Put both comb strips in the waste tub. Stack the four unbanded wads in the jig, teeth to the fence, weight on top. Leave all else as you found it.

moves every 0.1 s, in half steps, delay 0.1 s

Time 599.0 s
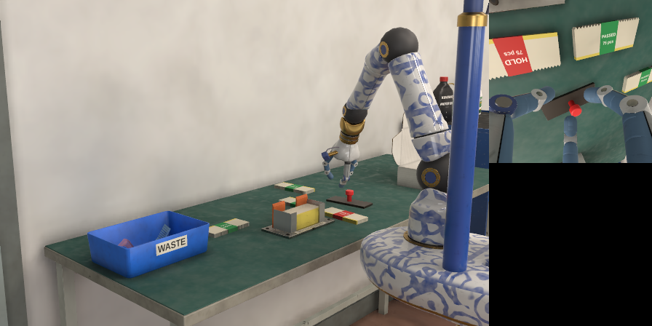C513 R577622719490591539489459591044t500469646i525515646m475515646e597514632

R553530557522486499500
R538520542514492499500
R523512525508496500500
R507506510
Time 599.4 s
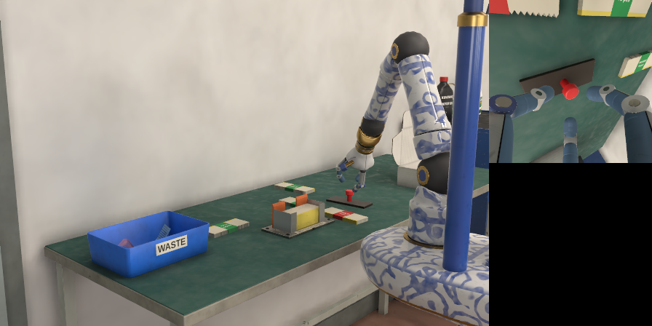C513 R589627731487585552479447582047t500468647i527516646m473516647e607516642

hold
hold
hold
R498508504
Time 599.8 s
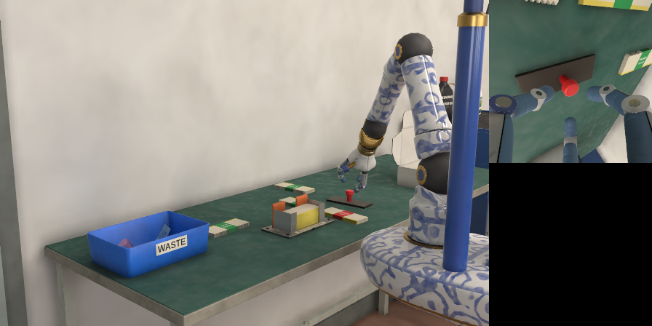C513 R590628733486584553479445581047t500468647i527516646m473516647e609517644

R497518510
R495530518
R495538522
R495536520
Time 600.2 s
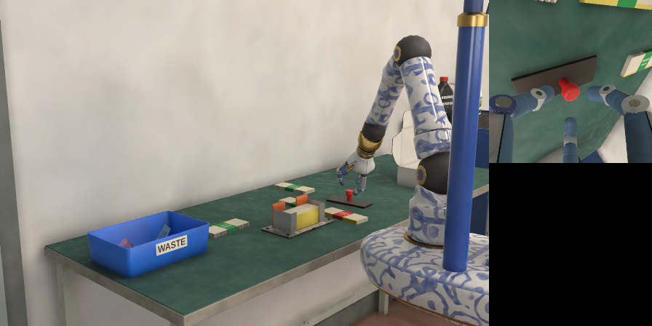C513 R590632735486584553479446581047t500468647i527516646m473516647e609519648

R497528516t500503500i498499500m503498500
R497518512t500509500i493496500m508496500
R498514508t500512500i490494500m511494500
R498508506t500512500i490494500m511494500
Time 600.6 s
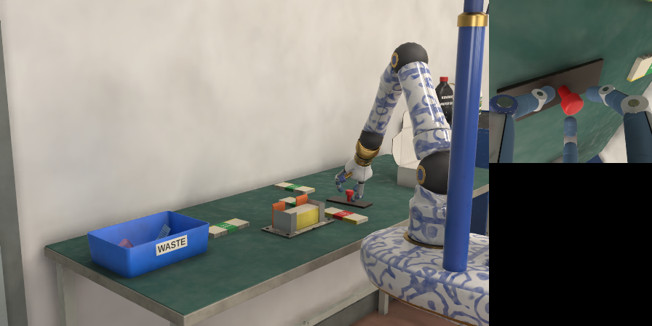C513 R589638738486584553479446581042t500471647i525515646m475514647e610524654

Rt500512500i490494500m511493500
Rt500502499i498499499m503498498
Rt500506496i491495495m511494493
R500500500t500512492i483490489m519489487
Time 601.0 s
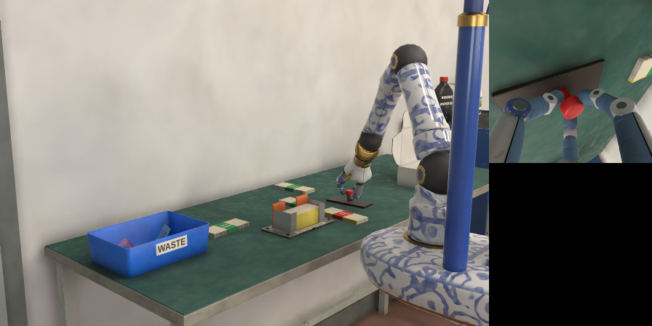C513 R589639739486584553479446581023t500482648i517510648m483510649e610524655

Rt500514492i481489488m521488487
Ri481489488m521488487
Rt500510495i484491491m518490490
hold
Ri484492491
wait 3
R500494498
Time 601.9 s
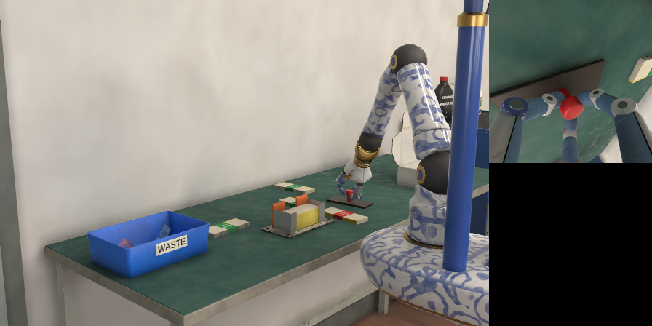C513 R589640739486584552479446581020t500483645i516509646m484509646e610525656

hold
hold
hold
R500484500
R498472498500498500500
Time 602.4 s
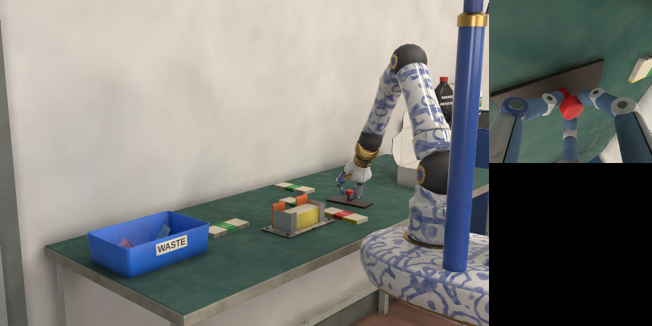C513 R589639739486584552479446581020t500483645i517509646m484509646e610524655

R489462487500494500500t500514493i481492489m520491488
R477454477500490500500t500516492i479491488m523490486
R468454466500480500500t500518490i476490485m525488483
R464458460500470498500m525488484
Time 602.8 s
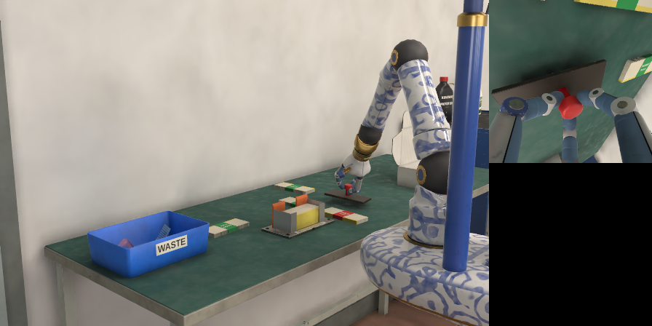C513 R587634737485584552477446581020t500482645i516508645m484508646e609521650

R466464462500466498500
R466466464498464500500t500517491
R466466462498464500500
R464464458498464500500
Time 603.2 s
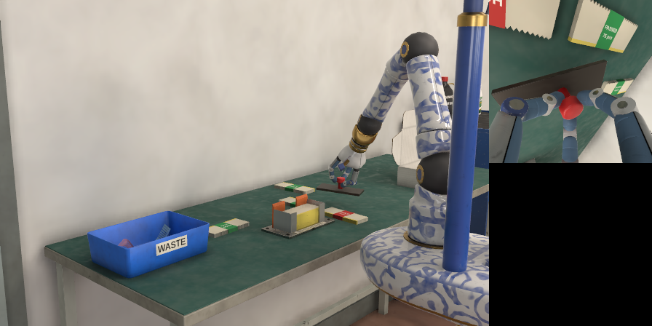C513 R579626730475584547459446574019t500483645i516508645m484508646e614516644

R462464454500464500500
R462466452500464500500
R465468450498464500500
R463470448498464500500
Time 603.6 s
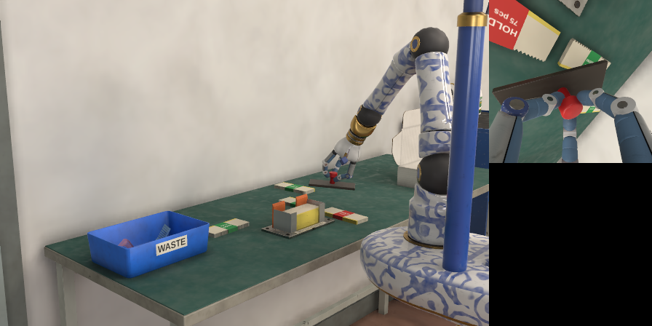C513 R571619720464585539441447561019t500483645i516508645m484508646e618513638

R463474448498464500500
R465478446498464500500
R465484446498464500500
R465488446500464500500
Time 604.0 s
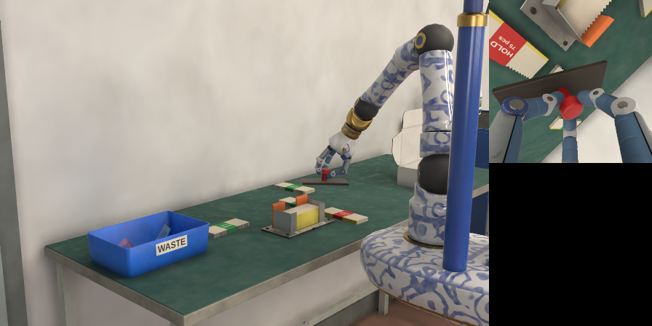C513 R562614709456586527426448544019t500483645i516509645m484508646e619511633

R465492444500464500500
R465494444498466500500
R467498450498466500500
R468500456500464500500
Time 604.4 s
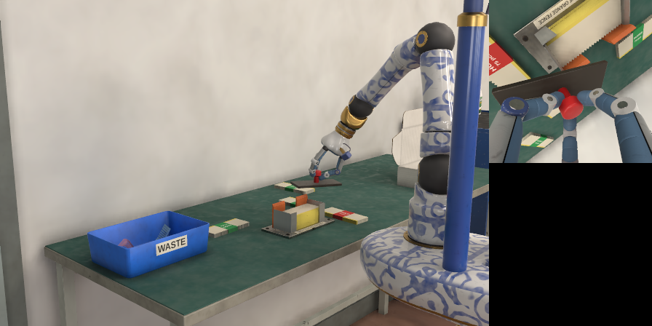C513 R553612695450586512416449520019t500483645i516509645m484508646e619511631

R470502460500464498500
R470504460500466498500
R464506458500468500500m525489484
R464506456498470500500
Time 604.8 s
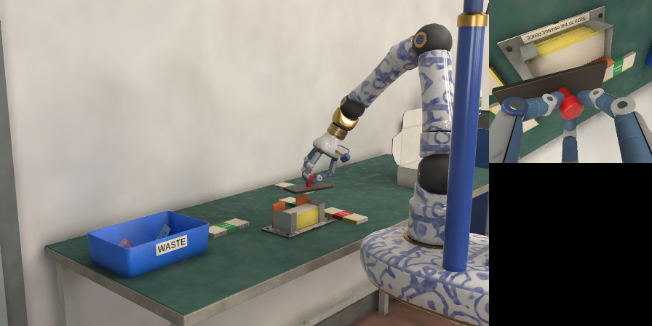C513 R547613687450587501413450500019t500483645i516509645m484508646e618512634

R470504464498480500500
R479502475500490500500
R491500487
R498496496500498500500
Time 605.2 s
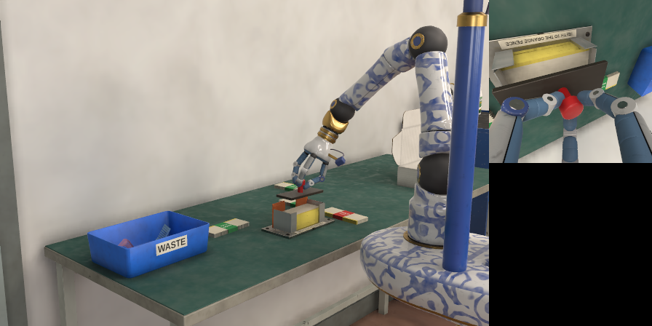C513 R539615678451587491415450484019t500483645i516509645m484508646e616513636

hold
hold
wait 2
R502498500
hold
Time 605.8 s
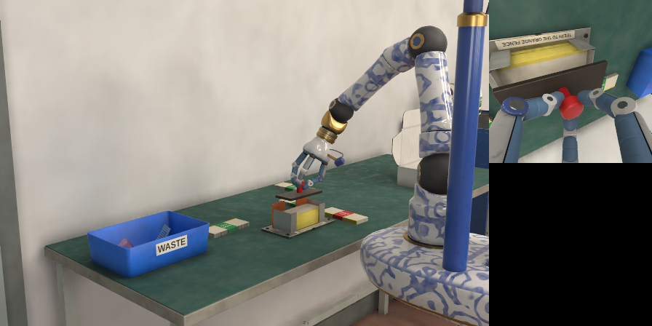C513 R539615677451587490415450484019t500483645i516509645m484508646e616513637

R502498502
Rm526490484
hold
hold
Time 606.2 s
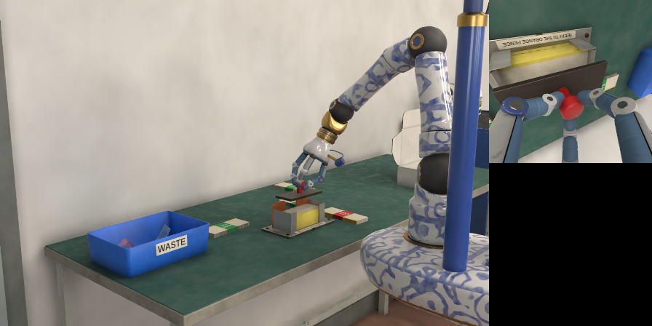C513 R539615677451587490415450484019t500483645i516509645m484508646e616513637

R500506498
R500516498
R500526498
R502530498
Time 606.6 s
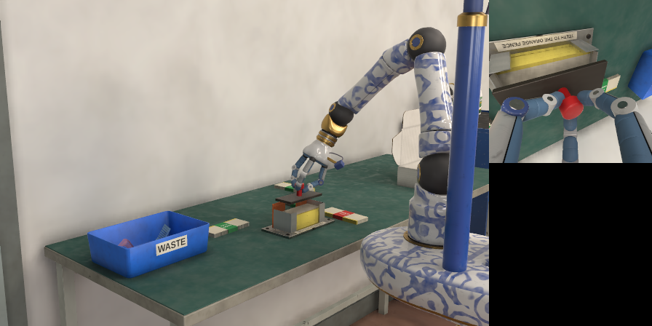C513 R539618677451587490415450484019t500483645i516509645m485509646e616514638

R502532500
R500530500
R500524500
R500518500t500512494i481492490m520492489
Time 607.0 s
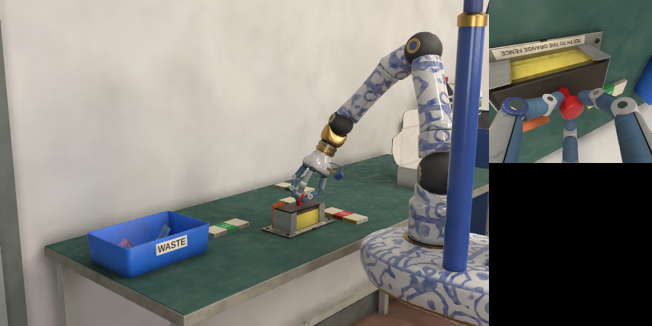C513 R539626677451587490415450484019t500483645i516509645m484509646e616516644

R502508500t500504498i493497497m507497497
Rt500499500i500499500m499500500
Rt500498501i501500500m499500500
Rt500497501i501500500m499500500
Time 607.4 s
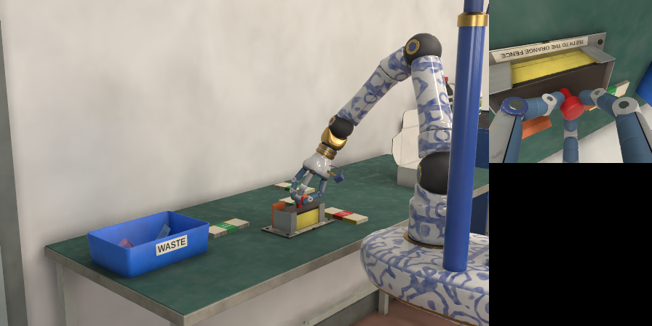C513 R539627677451587490415450483021t500483645i517510646m484510646e616517646

R500502498t500497500i501500499m499500499
Rt500493501i504502500m494503500
Rt500490501i509505500m490506500
Rt500491501i508505501
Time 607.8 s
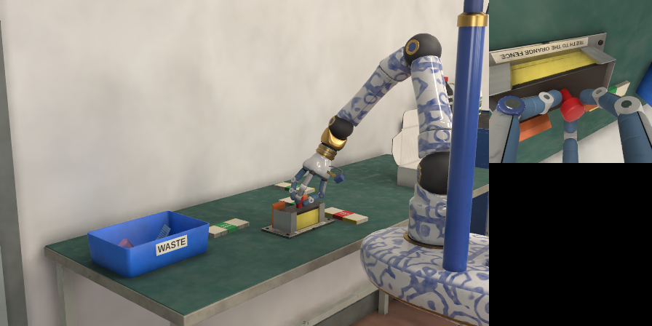C513 R539628677451587490415450484027t500479645i519511645m481511646e616518646

Rt500494501i505503501
Rt500495501m498501501
Rt500495501
Rt500495501m501500500
Rt500494501
hold
Rt500494501
Rt500494502
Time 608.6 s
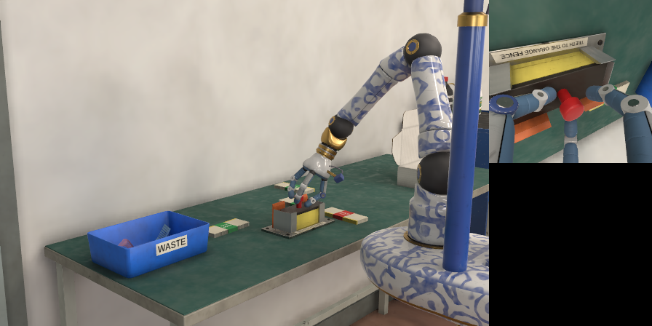C513 R539627677451587490415450483044t500471646i527515647m474516646e616517646

R502500500t500494502
R506490502t500493502
R514478503t500490502i503502500m497501500
R522460505t500489500i508505500m492504500
R530442506t500489499i512507500m488507500
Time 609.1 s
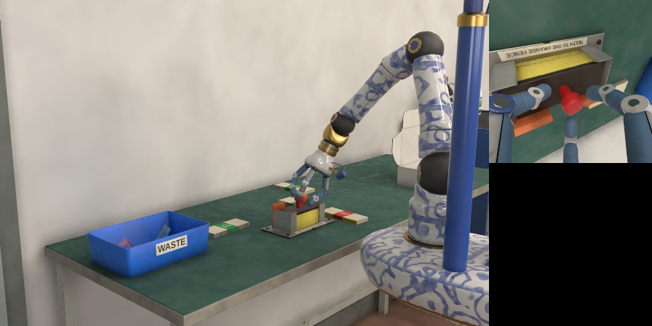C513 R540625677451587490415450484049t500464648i527515647m473516646e617516644

R534422506i511506500m489506500
R534410508t500497499
R532410508
R530418506
